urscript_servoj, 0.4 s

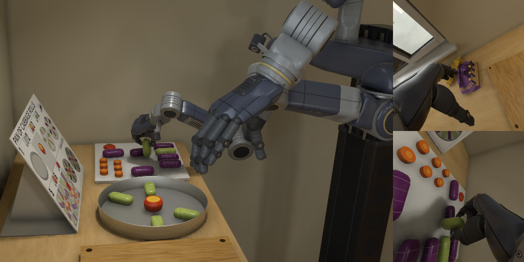R joints 64 30 -53 101 -19 -95 9, 413 -497 79, -34 -44 -83, 79 -61 0, 13, tips 15 28 124, 15 66 125, 6 45 63, -10 43 56, -22 42 51. L joints -7 105 62 66 -60 -101 -51, 580 379 387, 0 0 -100, -100 0 0, 96, tips 15 12 123, 21 -106 124, 4 -106 125, -13 -107 122, -28 -104 102. Torso joints 550. Base. Camera 945 1009 675, -41 -85 -32, -91 42 5
servoj([1.1237, 0.5219, -0.9180, 1.7647, -0.3328, -1.6643, 0.1633]) # right
rq_move(222) # right
set_thumb([0.015, 0.028, 0.124]) # right
set_index([0.015, 0.066, 0.125]) # right
set_middle([0.006, 0.045, 0.063]) # right
set_ring([-0.010, 0.043, 0.056]) # right
set_little([-0.022, 0.042, 0.051]) # right
servoj([-0.1248, 1.8314, 1.0748, 1.1542, -1.0468, -1.7631, -0.8919]) # left
rq_move(0) # left
set_thumb([0.015, 0.012, 0.123]) # left
set_index([0.021, -0.106, 0.124]) # left
set_middle([0.004, -0.106, 0.125]) # left
set_ring([-0.013, -0.107, 0.122]) # left
set_little([-0.028, -0.104, 0.102]) # left
set_torso([0.550])
set_base([0.000, 0.000, 0.0000])

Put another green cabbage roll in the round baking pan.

servoj([1.0946, 0.5315, -0.9488, 1.7377, -0.3899, -1.6870, 0.1698]) # right
rq_move(254) # right
set_thumb([0.015, 0.036, 0.122]) # right
set_index([0.017, 0.058, 0.123]) # right
set_ring([-0.011, 0.043, 0.055]) # right
set_little([-0.021, 0.041, 0.051]) # right
set_base([0.000, 0.000, 0.0001])
